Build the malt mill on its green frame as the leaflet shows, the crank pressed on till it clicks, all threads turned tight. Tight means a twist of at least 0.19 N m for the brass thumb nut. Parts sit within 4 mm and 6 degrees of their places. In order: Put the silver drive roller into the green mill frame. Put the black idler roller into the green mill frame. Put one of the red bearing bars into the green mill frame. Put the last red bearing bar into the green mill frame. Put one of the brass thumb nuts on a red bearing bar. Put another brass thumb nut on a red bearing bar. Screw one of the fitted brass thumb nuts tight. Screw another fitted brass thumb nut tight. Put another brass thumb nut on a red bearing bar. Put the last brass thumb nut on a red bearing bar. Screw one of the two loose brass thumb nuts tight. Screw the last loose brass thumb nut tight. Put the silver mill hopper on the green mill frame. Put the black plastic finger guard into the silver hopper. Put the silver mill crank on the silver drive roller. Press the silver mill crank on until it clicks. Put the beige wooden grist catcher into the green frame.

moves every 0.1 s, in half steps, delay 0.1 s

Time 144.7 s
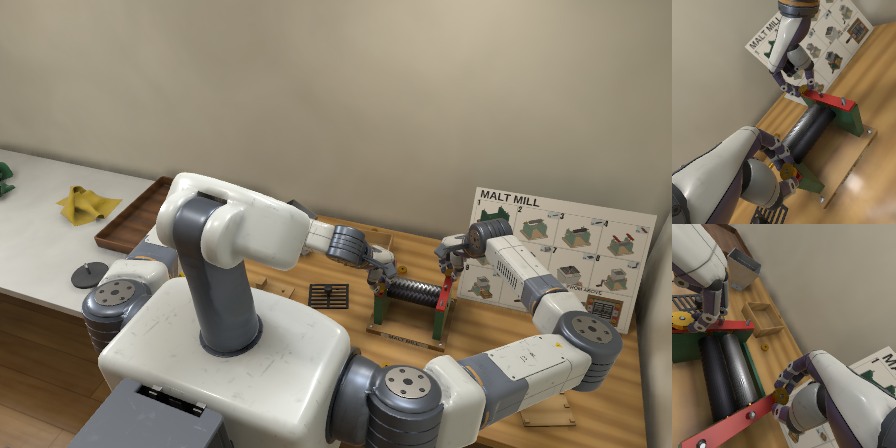C538 R560724480499600500477500597017t513531624i524562626m506563624r490540560l479539555e587667378 L515724471500600500431500428016t519468624i524437625m506438624r490460561l479460555e418659470

R501500502500528500500t506532486i497483493m500487494r500501497l500501498 L502500499500528500500
R501500502500520500500t507533485i497482493m500486493l500501498 L502500499499520498500t496471488i497517494m500512495r500499497l500499498
R501500502500512500500m499486494 L502500499499514498500
R502500499500496500500r500501499l500501499 L502500499500498500500
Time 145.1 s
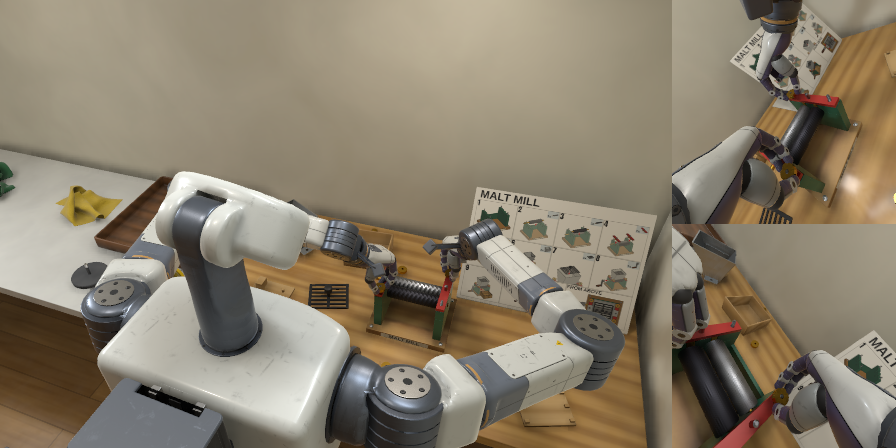C538 R560724480500600501494499600016t513531624i524561625m507563624r490541557l479540552e587667378 L515724471500600500420500440015t521468624i523436625m506439624r490459558l479459552e415658471

L502500499501492502500t493471487r499499499l500499499
hold
Rr499501499l500501499
Lt492471487m500511495r500498499
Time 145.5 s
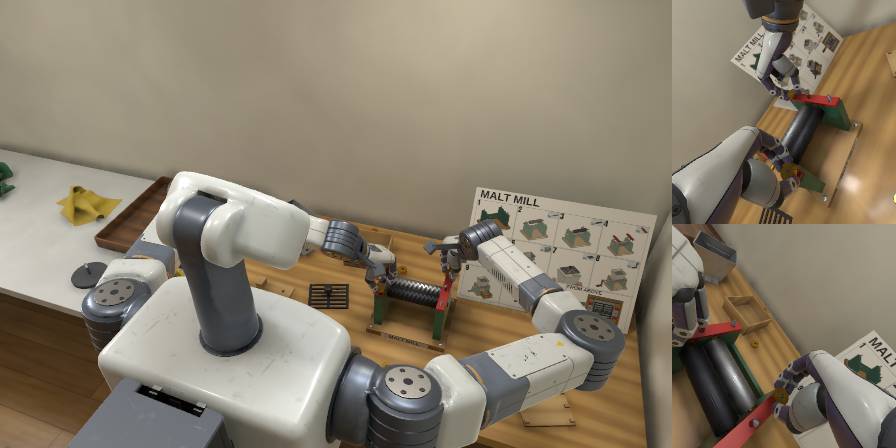C538 R560724480500600501491499600016t514531624i524562626m505562624r490541557l478541551e587667377 L515724471500600500422500437015t520468624i523436625m506439624r490459556l478458551e416658470

R501500502500504500500 Lt495481493i499512496m500507497r500499500
R501500502500516500500 Lt498495499i500503499m500502499r500501500
R502498503500526500500 Lt500502500i500498500m500499500
R502498503500530500500 Lt500503500i499496500m500496500
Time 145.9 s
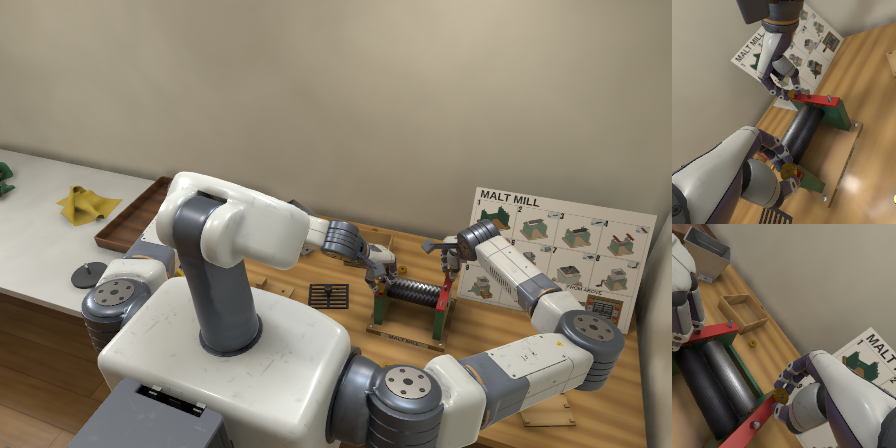C538 R560724480500600500501500600016t513531624i524562625m505562624r490542556l478542551e587667378 L515724471500600501422500437018t521470624i524435625m505438624r490459556l478458551e416658470

R502500503500532500500 Lt499506500i500495500m500494500r500500501l500501501
R501500502500532500500 Lt496506500i500495500m501493500r500502503l501502503
R501498502500532500500 Lt496504500i501499500m501495501r500501506l501503503
R502500503499532498500 Lt496501500m501498501l501501505
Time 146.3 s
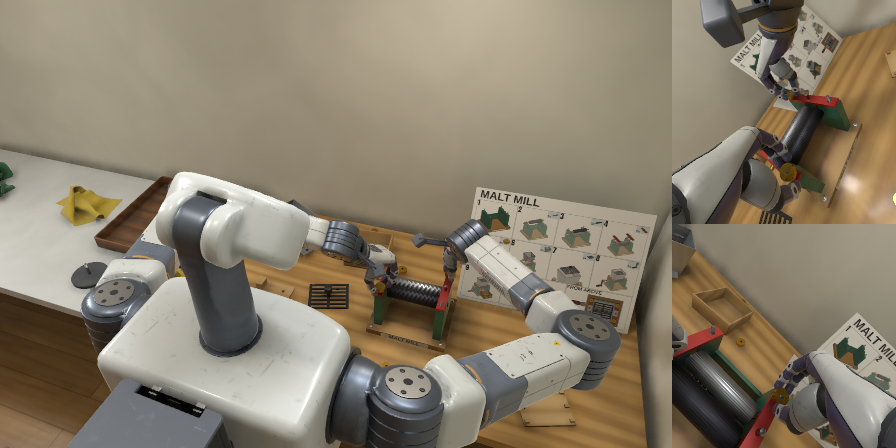C538 R560724480499600500522500598016t512531624i524561625m505563625r490542556l478542551e586668379 L515724471500600500422500438030t518476624i523430625m506431625r490460560l479460554e416658470

R504500503499530498500 Li500501500r500500503
R503498501500522500500t510533485r500501500 Lr500500502l500501503
R503498501500516500500e498494508 Lr500500502l500500502
R503500501500512500500t512533485 Lr500500502l500500502
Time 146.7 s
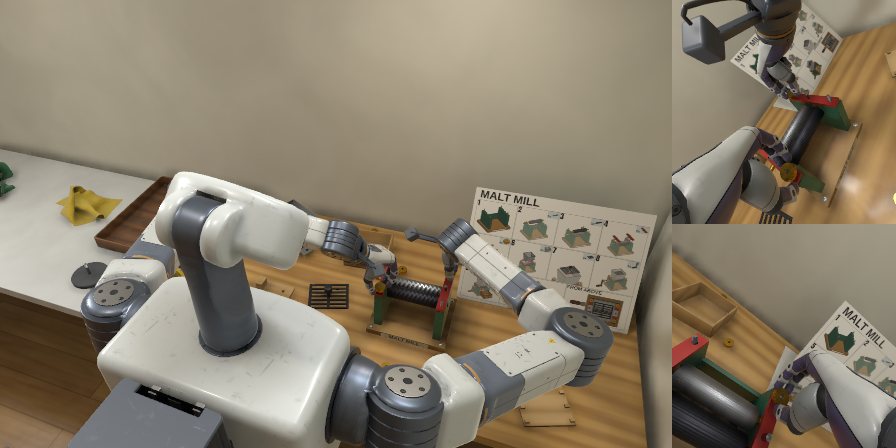C538 R560724481500600500537500593015t511531624i524560625m505563625r490543556l478542551e585668381 L515724471500600500422500438030t516475624i523431625m506431625r490460564l479461558e416658470

R503498501500512500500 Lr500500502
R503498501500512500500 Lt499500500
R503500501500512500500 Lr500499501
R503500501500512500500
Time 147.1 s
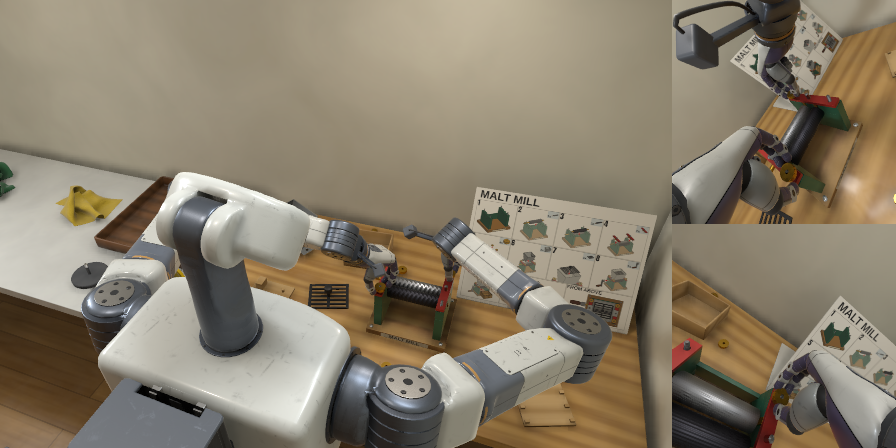C538 R560724481499600501544500590016t511531624i524560625m505563625r490543556l478542551e584668382 L515724471500600500422500438030t515475624i523431625m506431625r490460565l478461559e416658470

R503498501499510498500
R503498501499512498500
R500500500500500500500t513533485m500485493
hold
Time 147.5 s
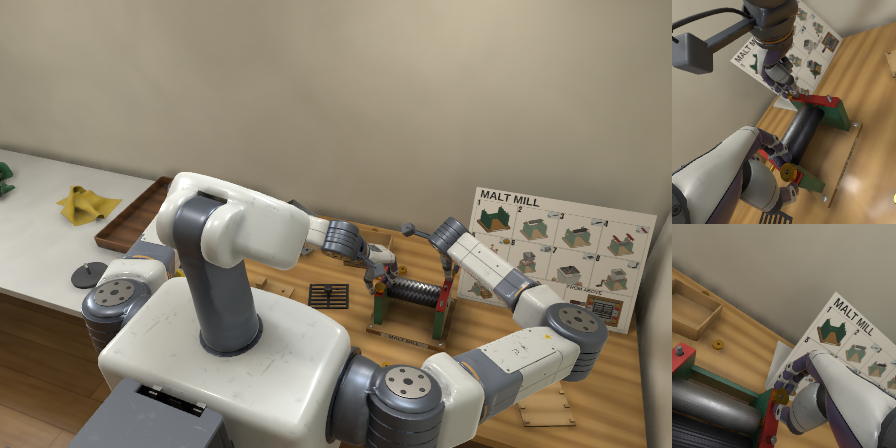C538 R560724481500600500548500588016t511531624i524560625m505563625r490543556l478542551e584669383 L515724471500600500422500438030t515475624i523431625m506431625r490460566l479461559e416658470

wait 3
Rt511528489i497486494m500488494
Rt504511497i499494498m500495498
Rt500499500i500501500m500501500
Rt500497500i500503500m499503500
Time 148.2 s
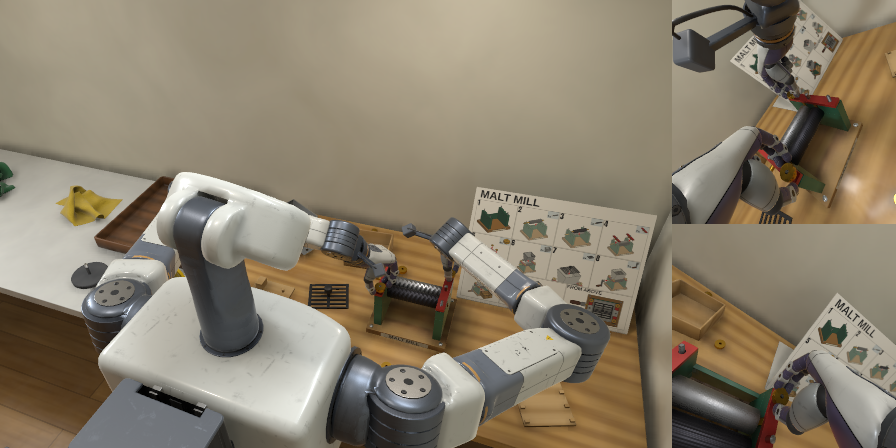C538 R560724481500600501547500588018t512530624i525561625m506564625r490543556l478542551e584669383 L515724471500600500422500438030t515475624i523431625m506431625r490460566l479461559e416658470

Rt501495500i500505500m500504500
Rt503494500i499508500m500507500r500498503l500499501
Ri499506500m500504500r500498507l501498505
Rt502498500i499503500m500501500l500498504
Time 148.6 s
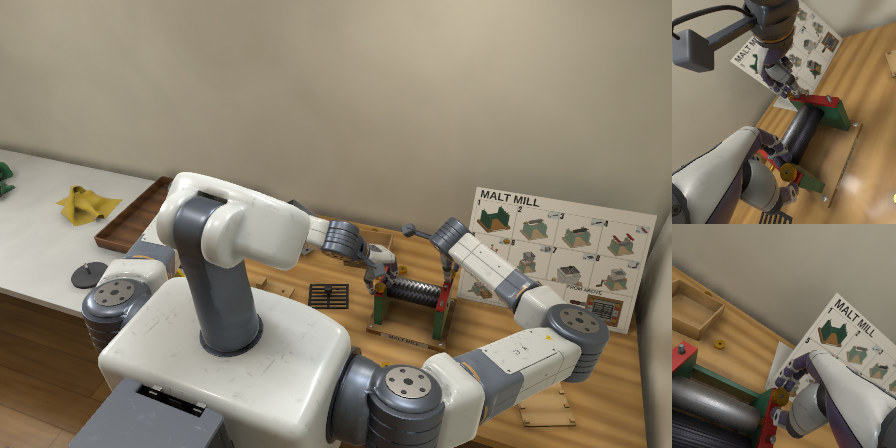C538 R560724481500600500547500588031t514524624i524569625m506570625r490541559l478541552e584669383 L515724471500600500422500438030t515475624i523431625m506431625r490460566l479461559e416658470

Rt501500500r500500503l501498506
Rt501501500r500500502
R500500500500498500500r500500502l501500504
R500500500500490500500r500500502l500500502 L500500500500508500500
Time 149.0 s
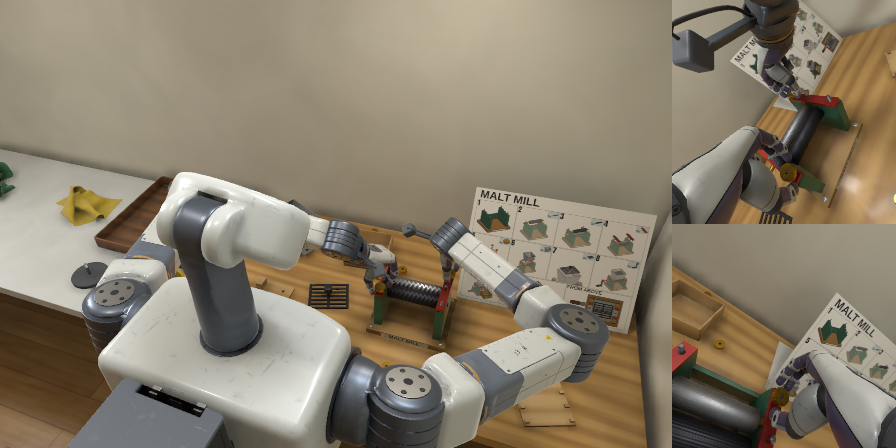C538 R560724481500600500547500588030t515524624i524570625m506569625r490541564l479539558e584669383 L515724471500600500422500438030t515475624i523431625m506431625r490460566l479461559e416658470

R500500500500480500500r500500502 L500498500500520500500
R502498499500474500500 L498498501500542500500
R502498499500472500500 L500500500500558500500
R500498500500482500500 L499500503499552498500
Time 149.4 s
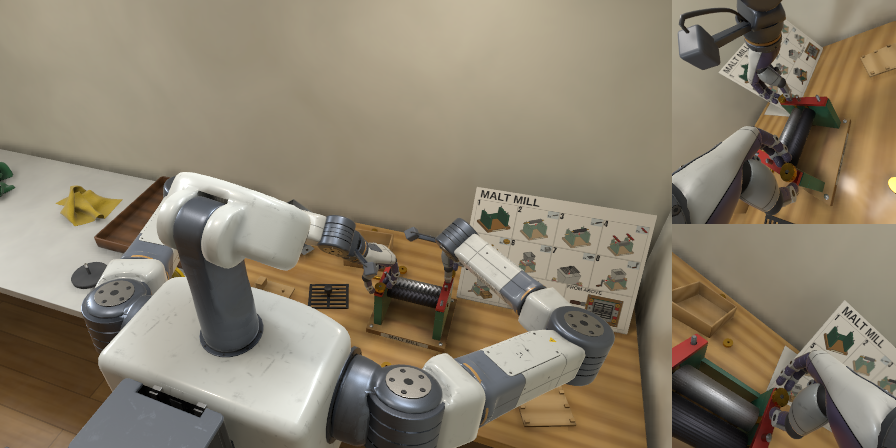C538 R560724481500600500531500595030t515524624i524570625m506569625r490541565l478539559e585668380 L515724471499600501408500461030t515475624i523431625m506431625r490460566l479461559e413657471

L501498502499534498500
L501498502499518498500
L500498500
hold
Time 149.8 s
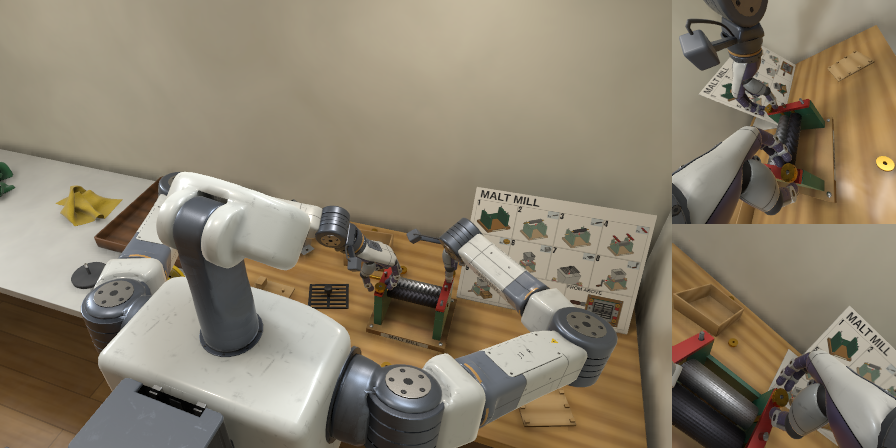C538 R560724481500600500528500596030t515524624i524569625m506569625r490541566l478539559e585668380 L515724471500600500403500476030t515475624i523431625m506431625r490460566l479461559e411656471

hold
R500502500t500504500i500495500m500496500 L500502500t500497500i500504500m500505500
Li500505500
R500502500i500495500m500496500 L500502500501502502500t500497501i500505500m500505500
Rt500503500i500495500m500496500 Lt500497501i500505500m500505500e503490501
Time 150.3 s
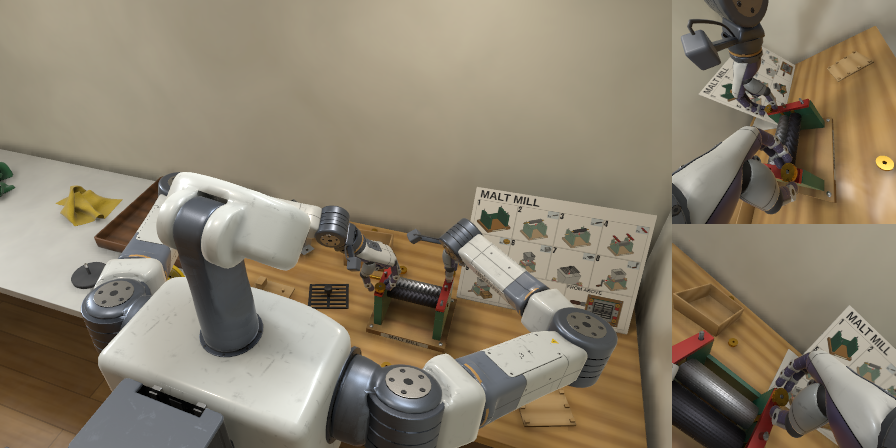C538 R560724481500600500529500596023t515527624i524565625m506566625r490541566l478539559e585668380 L515724471500600500403500476023t515473624i523434625m506435625r490460566l479461559e411656471

Rt500503500i500495500m500496500 Lt500497500i501500500m500505500
R500500500500504500500t500499500i500495500m500501500 L499502498500502500500t500495500i500499500m500500499
R500500500500514500500t501510497i499495498m500496498r500500499l501500499 L499500498500512500500t501488497i499507498m500505498r500500499
R500500500500524500500t502523492i498489495m500490495r500500497l501500497 L500500500500524500500t502478492i498513496m499510495r500500497l501500497
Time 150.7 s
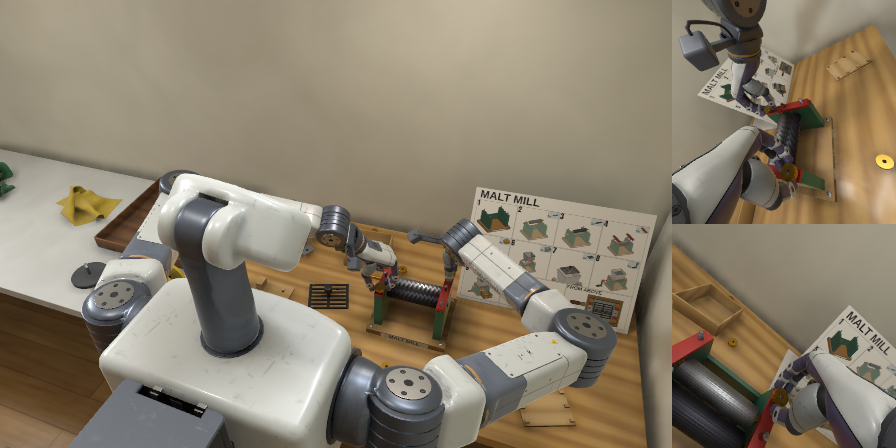C538 R560724481500600500531500595021t515528624i524562626m506564625r490541566l478539559e585669381 L515724471500600500402500478020t515471625i524435626m506436625r490460566l479461559e412655471

R500500500500530500500t503525491i498489495m500489495e491498516 L500500500499530498500t502477492i498514496m499513495
R500500500500530500500t503522493m500490497r500500497l501500497 L502500499499532498500t502478492i498515496r500500497
R500498500500530500500t505522493i498490497r500500497l501501497 L502500499500530500500r500500497l501500498
R500500500500530500500t506525491i497489496m499488495 L499500498500530500500t502477492l501500498
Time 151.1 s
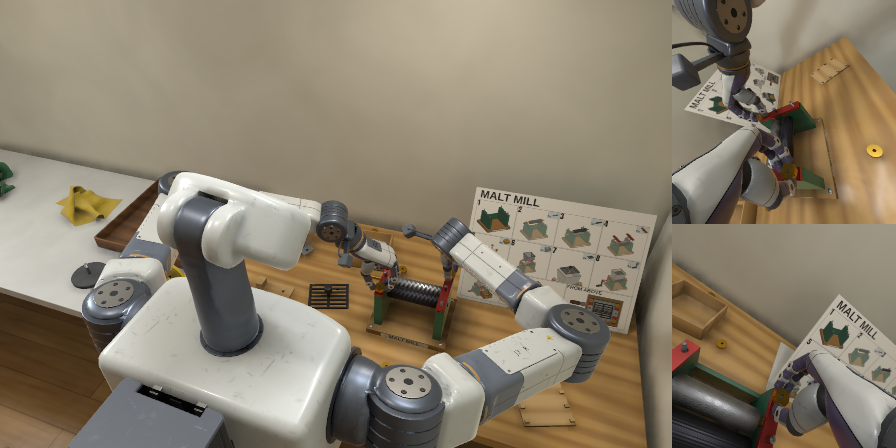C538 R559724481500600500549500587017t512530623i524560625m507564625r490540562l479539556e583669383 L515724472501600500400501499016t516469624i524436626m505439625r490460562l479461556e412656471

R502500499500532500500t508528489i497487495m499485493r500500497l500500498 L499500498500532500500r500500497l500500498
R502500499499532498500t509531487i497486495m499483492l500500498 L499500498500532500500t502476491i497514495l500500498
R502500499497532499500t510531487r500501497l500500498 L499500498501530502500t501473489i497516494m500512495r500499497l500500498
R503500498498532501500m498483492l500501498 L499500498501532502500t501470487i496518493m500514494l500499498
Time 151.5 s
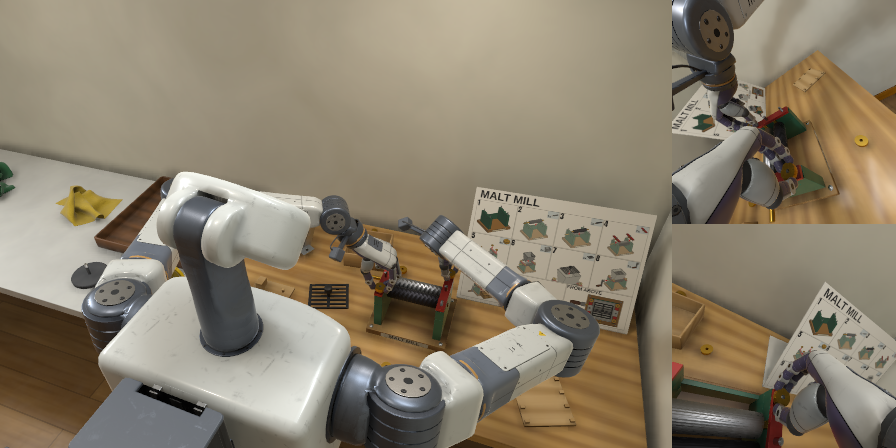C538 R559724481500600500567500575015t513531623i524559624m508564625r490540559l479540553e580670388 L515724472501600500402501521016t517468624i524436626m505439625r490460559l479461554e413660470

R503500496500532500500 L501500497500532500500t500469486i496520492m501514493r500499498
R504500495500530500500e487496521 L501500497500530500500l500499499
R504500495499524498500i497489496m498482492r500501499l500501499 L498500497500524500500t498470486r499499499l500499499
R504500495499518498500 L498500497501516502500
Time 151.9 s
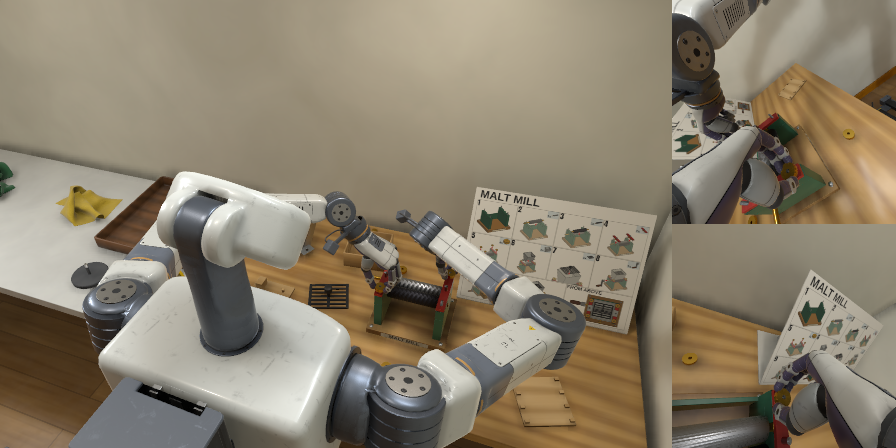C538 R559724481499600501580500559015t512531623i524558624m507565625r490541557l479540552e577670392 L516724472501600500409501541016t519468624i523436626m506440625r490459557l479460552e416664470

R504500495500514500500 L498500497501512502500
R504500495498512501500t511530487i497489495r499501499l500501500 L498500497501510502500t496469487m499513494r500499499l500499499
R504500495498512501500 L498500497500510500500
R504500495499512498500 L498500497500510500500
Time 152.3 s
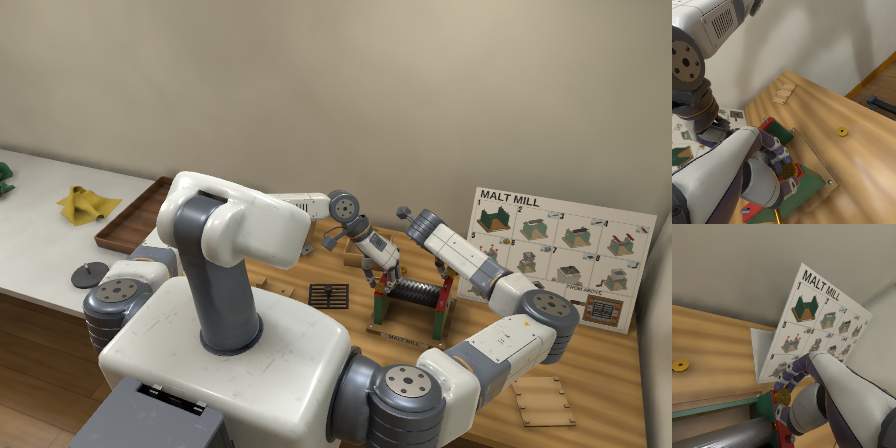C538 R559724481500600500585500552015t512532623i524558625m505565625r490542556l478542551e576671393 L516724472500600500412500548016t519469624i523436626m506440625r490458556l478458551e417665469

R504500495499512498500 L499500498501510502500t495469486
R499498498500496500500 L501498497500496500500
hold
Ri497487495m501478490 L499498498
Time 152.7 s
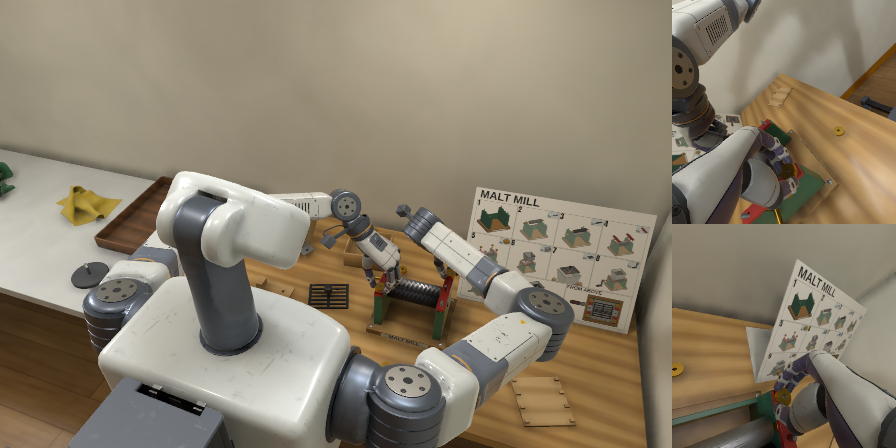C538 R559724482500600501586500551011t520535623i524557624m504565625r490543556l478542551e576671394 L516724472501600499413501549016t518469624i523436626m505440625r490457556l478458550e417665469

R502500495t497520491i497487495m501477489 Lt495469486i499519493r500499500
Rt493512495m500482493
R497498495500500500500i498487495
R497498495
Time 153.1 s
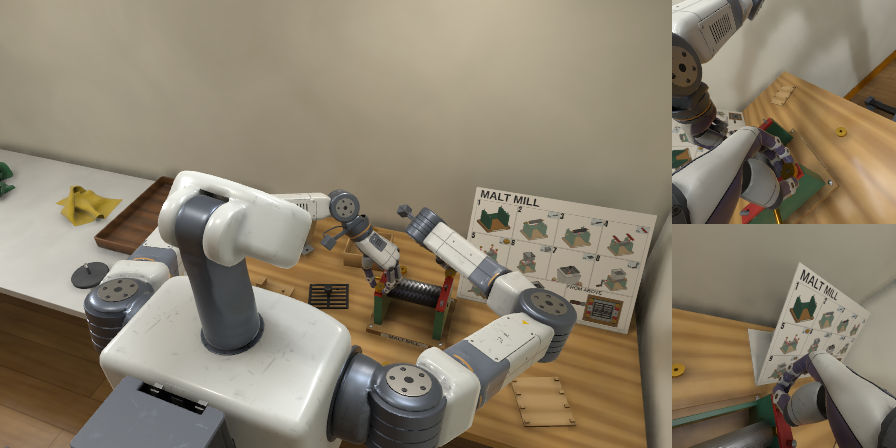C538 R560724482500600501586499551000t526550618i522556624m510561625r490543556l478542551e576671394 L516724472501600499413501549015t517468624i526437626m505440625r490457556l478458550e417665469

Rt494513493i498485494m496483492
Rt494514493m497483492 Lt495469487i495517494
Rt496514493
Rt494509496i498488495m500486494r500500501l501499501 L501498497501504502500
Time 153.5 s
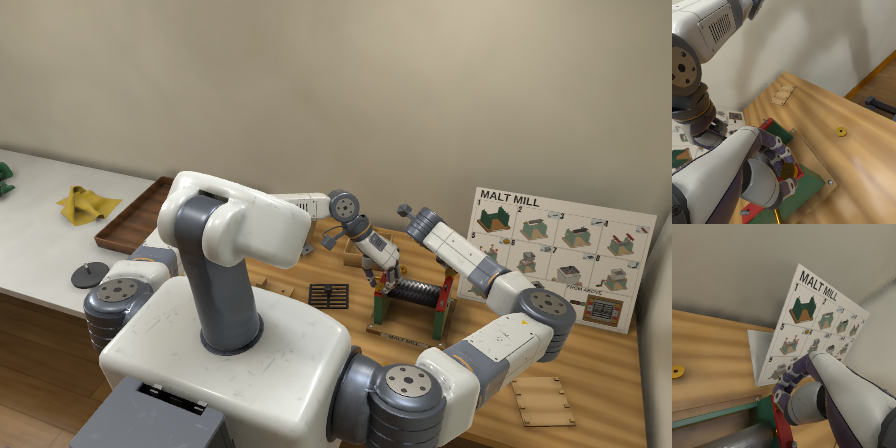C538 R560724483500600502586499551000t525550618i523556625m506560625r490543556l478542551e576671394 L516724472501600499413501549015t516469624i525437626m505440625r490457556l478458550e417665469

Rt492493503i500500499m500497498r500499504l501498503 L499498498503508501500
Rt490477506i501511501m500507500r500498508l501499505 L499498498503516501500
Rt490473506i501513501m499509500r500499505l501498507 L499498498502524499500
Rt489472506m499509500 L499498498500530500500
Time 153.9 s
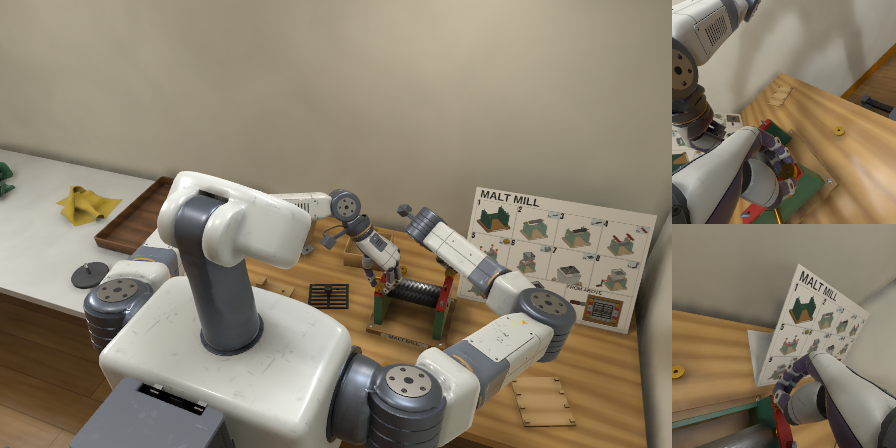C538 R560723483500600502586499550001t525547618i523563625m507564625r490541561l479540555e576671394 L516724472500600500416500555016t516469624i524437626m505439625r490457556l478458550e419666469

Rt488472505m500504500r500500502 L499498498500532500500
Rt490482501 L501500497501534502500
Rt498497500r500500502l500500501 L501500497501532502500t495469486i497519493
Rt502505500i500499499r500500502 L499498498500532500500
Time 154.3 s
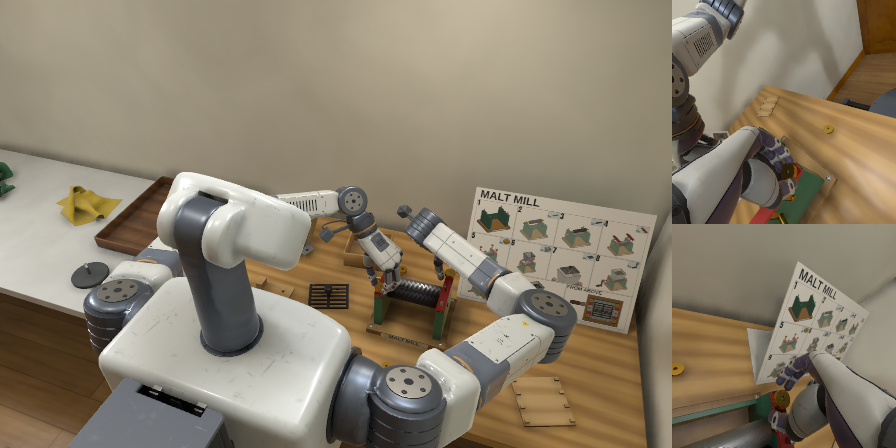C538 R560724482500600501586499551038t512517624i524570626m506570625r490541564l479539559e576671394 L516724472500600501431500572016t516469624i524437626m505439625r490457556l478458550e425667468

Rt503508500 L499500498500532500500
Rr500499501 L499500498500524500500
hold
Lt504472487i496519492
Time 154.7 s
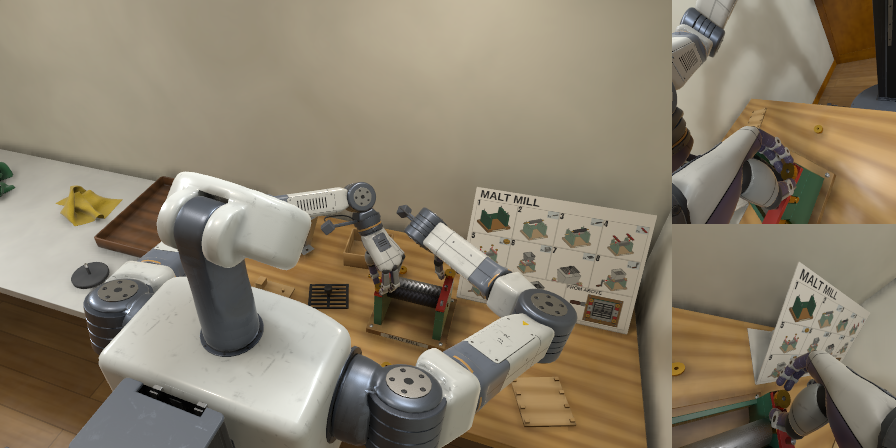C538 R560724482500600501586499551031t515524624i524569625m507570625r490540566l479539560e576671394 L516724471501600500444500583008t504463621i525438626m505442624r490457556l478458550e430667466

Lt516480492i496518493m500513494
Lt514489496
Lt513489496
Lt513488495i498516494m499514493
